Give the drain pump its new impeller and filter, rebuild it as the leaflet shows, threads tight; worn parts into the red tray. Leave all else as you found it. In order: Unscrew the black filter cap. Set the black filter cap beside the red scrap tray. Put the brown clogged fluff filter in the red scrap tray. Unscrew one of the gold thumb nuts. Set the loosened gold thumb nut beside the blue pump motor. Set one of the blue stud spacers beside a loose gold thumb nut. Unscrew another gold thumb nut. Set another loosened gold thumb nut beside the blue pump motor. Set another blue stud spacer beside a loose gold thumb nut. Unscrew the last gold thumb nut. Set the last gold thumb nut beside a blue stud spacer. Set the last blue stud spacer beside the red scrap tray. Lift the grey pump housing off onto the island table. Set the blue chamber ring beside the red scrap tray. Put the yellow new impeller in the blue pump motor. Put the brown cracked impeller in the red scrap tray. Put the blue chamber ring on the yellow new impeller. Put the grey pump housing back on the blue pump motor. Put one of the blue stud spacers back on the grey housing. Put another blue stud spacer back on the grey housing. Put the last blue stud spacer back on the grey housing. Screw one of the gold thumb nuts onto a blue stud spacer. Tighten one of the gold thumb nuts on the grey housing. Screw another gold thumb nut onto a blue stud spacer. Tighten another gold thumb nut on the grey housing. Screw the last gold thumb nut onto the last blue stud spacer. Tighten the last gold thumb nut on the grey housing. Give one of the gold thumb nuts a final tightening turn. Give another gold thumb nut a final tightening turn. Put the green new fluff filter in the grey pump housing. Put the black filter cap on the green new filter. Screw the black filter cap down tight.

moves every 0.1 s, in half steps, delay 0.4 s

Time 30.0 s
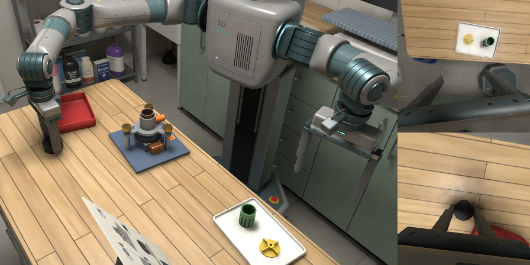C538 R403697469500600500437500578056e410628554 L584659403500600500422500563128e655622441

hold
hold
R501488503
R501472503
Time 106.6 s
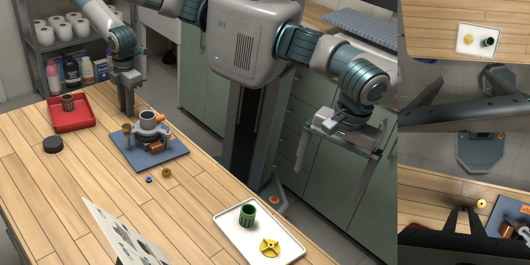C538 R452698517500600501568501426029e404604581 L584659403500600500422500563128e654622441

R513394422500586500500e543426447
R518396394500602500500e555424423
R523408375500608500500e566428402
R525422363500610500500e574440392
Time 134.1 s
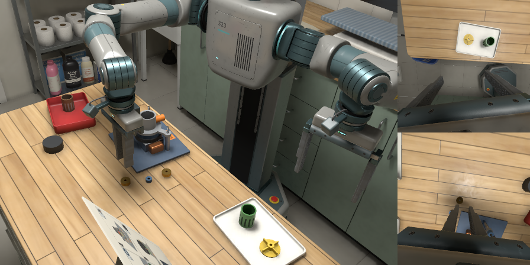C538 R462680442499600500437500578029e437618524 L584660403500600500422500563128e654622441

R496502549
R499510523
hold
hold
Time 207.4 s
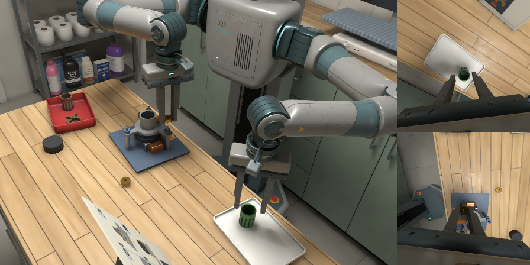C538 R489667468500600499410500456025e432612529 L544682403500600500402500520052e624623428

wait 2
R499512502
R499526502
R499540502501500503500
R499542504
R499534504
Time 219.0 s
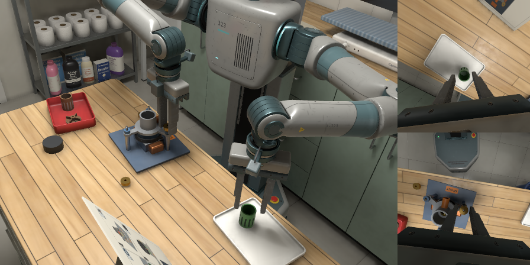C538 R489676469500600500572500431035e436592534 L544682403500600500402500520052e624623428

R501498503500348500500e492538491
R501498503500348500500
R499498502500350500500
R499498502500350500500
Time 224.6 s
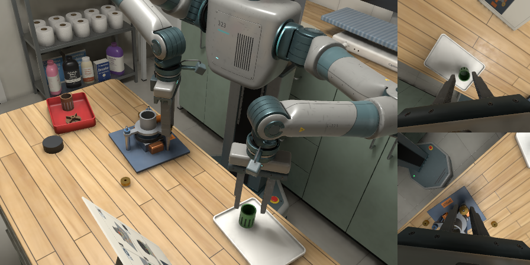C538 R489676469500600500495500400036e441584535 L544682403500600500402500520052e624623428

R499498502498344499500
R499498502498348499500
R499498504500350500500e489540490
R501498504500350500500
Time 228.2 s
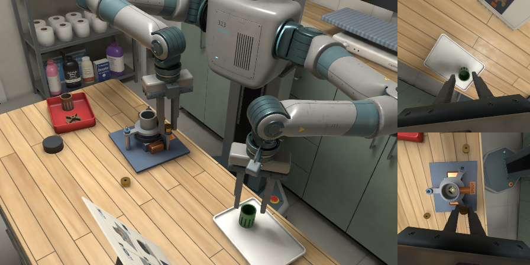C538 R489676469500600500596500529026e433601533 L544682403500600500402500520052e624623428

R499500502500658500500
R499500502500660500500
R499500502500660500500e535448501
R499500502499660502500
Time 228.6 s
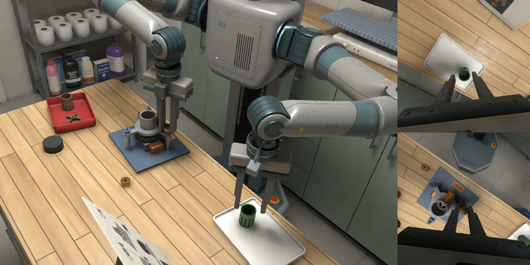C538 R489676469500600500584500446026e436594534 L544682403500600500402500520052e624623428

R499500502499648502500
R499500502499604502500
R499500504500556500500
hold
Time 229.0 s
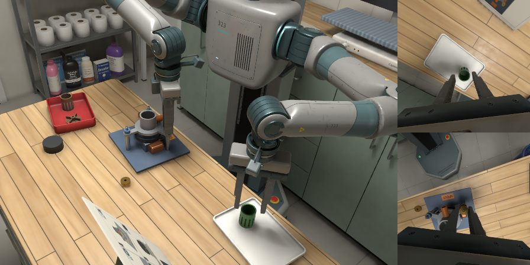C538 R489676469501600500510500401026e440586535 L544682403500600500402500520052e624623428

hold
hold
R499500504500498500512
hold
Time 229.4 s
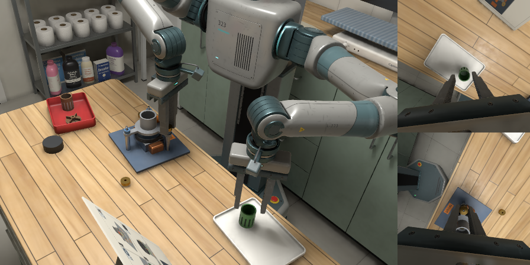C538 R489676469500600500447500415026e445579536 L544682403500600500402500520052e624623428

hold
hold
R499496502500500500500
R499486502500498500500
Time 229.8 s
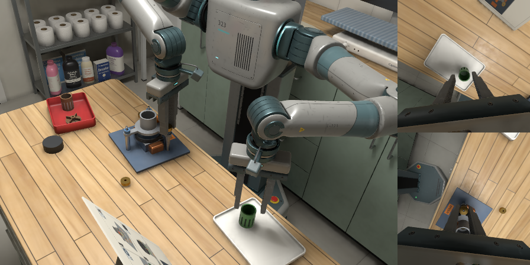C538 R489676469500600500445500417031e445579536 L544682403500600500402500520052e624623428

R499468502500494500500
R493446515500466500500
R485426533500426500500
R470426558500390500500
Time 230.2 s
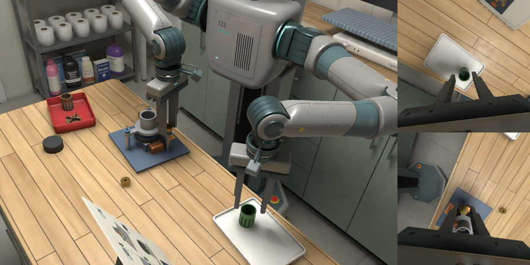C538 R489677469500600500445500416038e445579536 L544682403500600500402500520052e624623428

R456440580500370500500
R446466598500364500500
R442490605500360500500
R441510607500360500500
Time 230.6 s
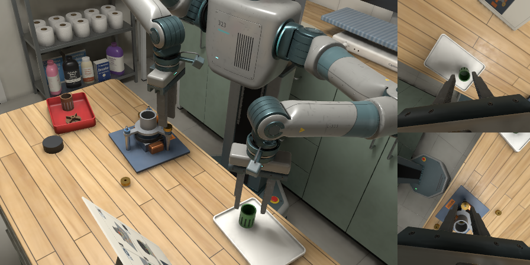C538 R488668472500600500466500406038e443577539 L544682403500600501402500520052e624623428

R442528605502360501500e413562577
R445542602502360501500e421568573
R449556597502360501500e427576568
R454570588502360501500e431586561
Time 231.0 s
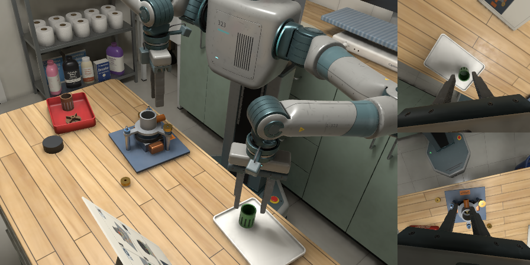C538 R480663487500600499541499409038e429580551 L544682403500600500402500520052e624623428

R458584577500360500500e441592552
R467588561500370500500
R477586545500384500500
R489574528502408501500
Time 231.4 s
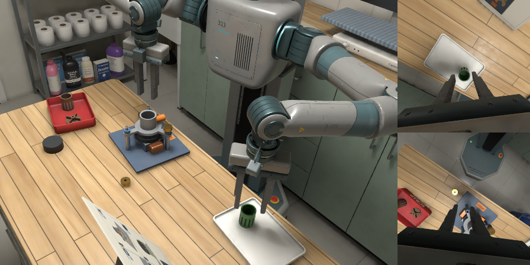C538 R471670502500600500594500466038e415591564 L544682403500600501402500520052e625623428

R495560515502430501500
R497544508500456500500
R498530506500476500500
R499518504
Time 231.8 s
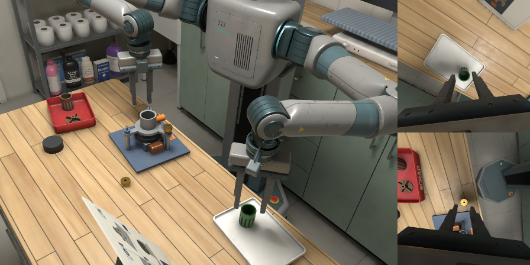C538 R465684512500600500593500536038e406605572 L544682403500600500402500520052e625623428

hold
hold
hold
hold
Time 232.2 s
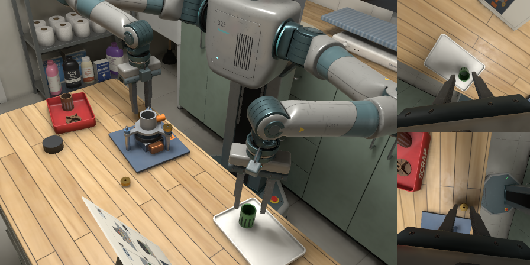C538 R464692513500600500581500559038e404612572 L544682403500600500402500520052e625623428

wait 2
R501516503
R504532501e498516493
R503536503
R501526503
hold
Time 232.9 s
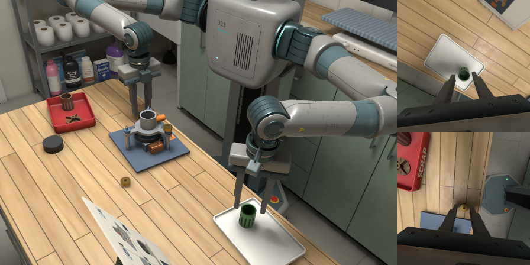C538 R465692513500600500581500559038e404613571 L544682403500600500402500520052e625623428

R501504503498500499462
hold
hold
hold
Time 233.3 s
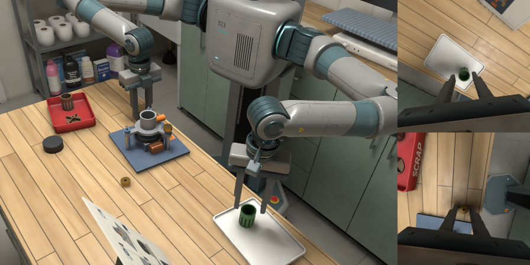C538 R465697513500600501581500559038e404615570 L544682403500600500402500520052e624623428

R499496502500496500500
R499486502500476500500
R500470500500448500500
R501454498500414500500
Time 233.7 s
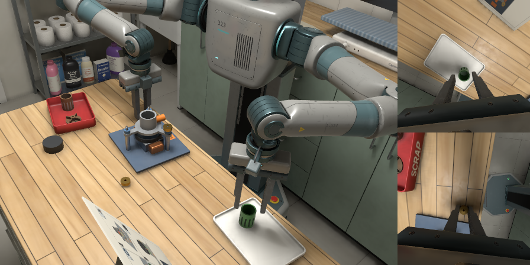C538 R465698513500600500581500559025e404616570 L544682403500600500402500520052e624623428

R504444495500386500500e505478497
R505438491500370500500e509476492
R507436485500362500500e511478487
R508438482500360500500e510486482
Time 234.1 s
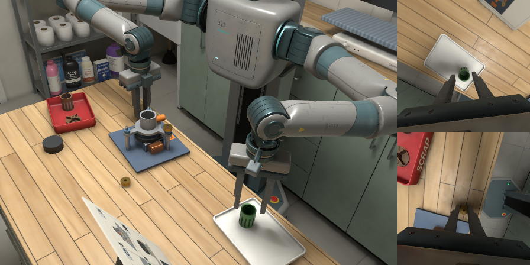C538 R465695513500600500570500572025e404615571 L544682403500600500402500520052e625623428

R511440478500360500500e512488477
R512442477499360502500
R513442473499360502500
R515444469500358500500
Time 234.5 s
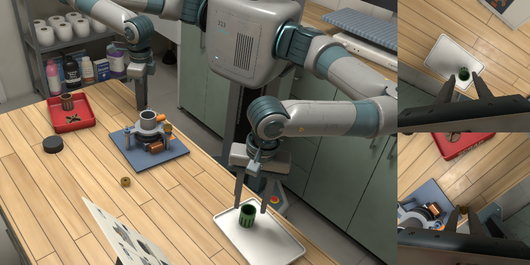C538 R466686511501600500505500600025e405612570 L544682403500600500402500520052e625623428

R516448465500358500500e518502460
R517452461500358500500e519502456
R518456460500360500500e522502453
R521464456500368500500e523508449
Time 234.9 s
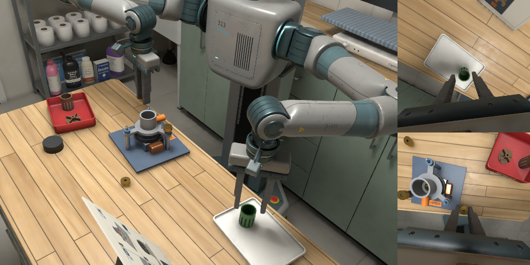C538 R468676506500600500433500574025e407610566 L544682403500600500402500520052e624623428

R521474456500380500500e523514449
R515490467499416502500
R509502480
hold
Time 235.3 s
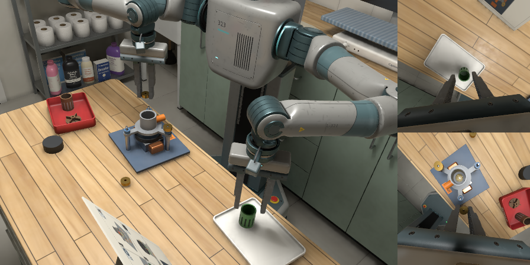C538 R471668500500600501400500503025e410610560 L544682403500600500402500520052e624623428

R502504501498496499500
hold
R499498502
hold
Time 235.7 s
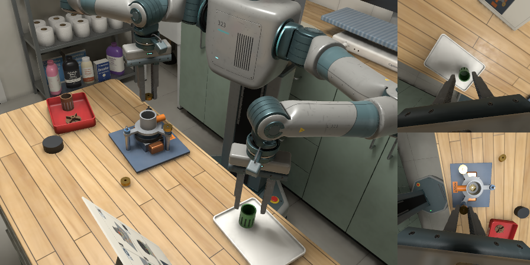C538 R473667494499600501409500459025e413611553 L544682403500600500402500520052e625623428

hold
hold
R501512503
R499526502
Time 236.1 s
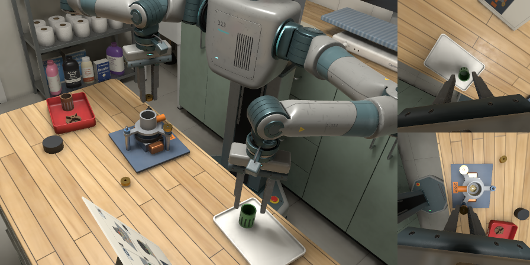C538 R473667494500600500409500458025e413612552 L544682403500600500402500520052e625623428

R499540504
R499542504
R501534504
R501524503498508499500
R501512503498548499500
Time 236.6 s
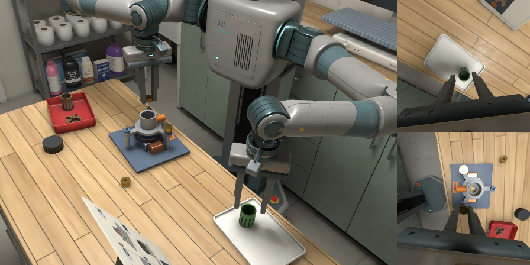C538 R473669494500600500409500458025e413613552 L544682403500600500402500520052e625623428

R499504502500592500500e501486503
R501500503500628500500
R501502503500644500500
R501502503500650500500e503474505
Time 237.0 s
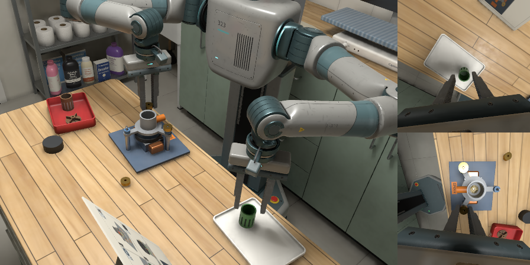C538 R473675494500600500409500459025e412617552 L544682403500600500402500520052e625623428

R501502503500650500500
R501502503500650500500
R501502503500650500500e504472506
R501502503498650499500
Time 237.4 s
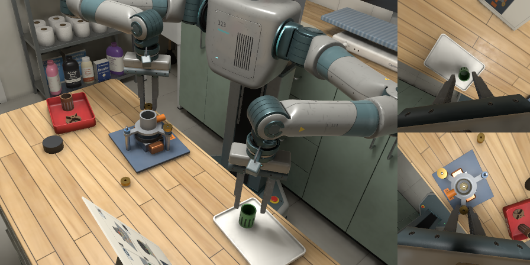C538 R473676494500600500401500517025e413614553 L544682403500600500402500520052e625623428

R501502503498650499500
R501502503500648500500e507470504
R501502503500648500500
R501502503500650500500
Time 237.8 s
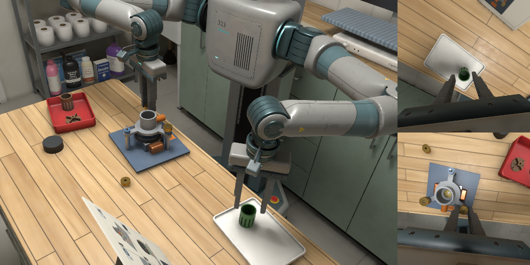C538 R473676494500600500448500585025e413610554 L544682403500600500402500520052e624623428

R501502503500650500500e509466505
R501502503500650500500
R501502503500650500500
R501502503500650500500e513464504
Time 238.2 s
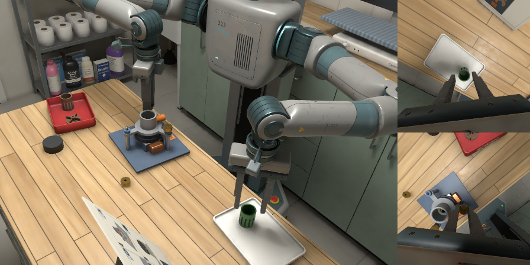C538 R473676494500600500529500596025e414604555 L544682403500600500402500520052e624623428

R499502502500650500500
R499502502500650500500
R499502502500650500500
R501502503500650500500e521458501
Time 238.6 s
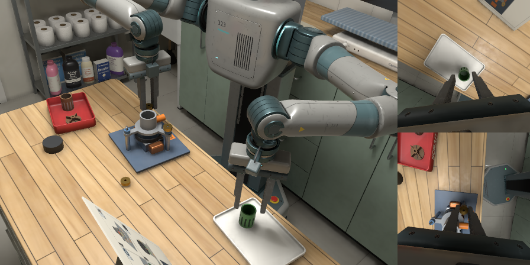C538 R473676494500600500591500542025e416598556 L544682403500600500402500520052e624623428

R501502503500650500500
R501502503500650500500
R501502503500650500500e529454501
R501502504500648500500
